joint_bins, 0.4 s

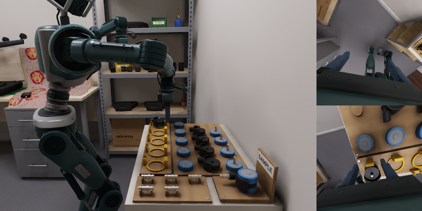R joints 86 51 -106 109 -98 73 -96, 421 -218 55, 0 1 -100, -41 -91 -1, 64. L joints 116 59 -89 126 115 -101 69, 331 217 301, 0 0 -100, 0 -100 0, 110. Torso joints 401. Base. Camera 11 -1088 387, 37 89 -28, 92 -39 -2

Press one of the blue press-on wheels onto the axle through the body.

126 118 126 85 139 121 94 148 128 128 128 128 128 128 128 255 129 128 128 128
